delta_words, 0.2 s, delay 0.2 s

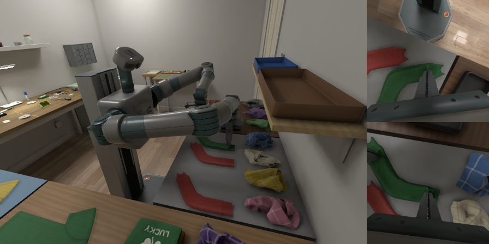R 227 590 835, 0 100 0, 96 0 -27, 3. L 83 589 980, 0 100 -1, -26 1 97, 3. Camera 1377, -2 46 89, 100 5 0

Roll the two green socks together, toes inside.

R right 5 near 1 open 22 L left 2 away 5 tipaway 0 open 22
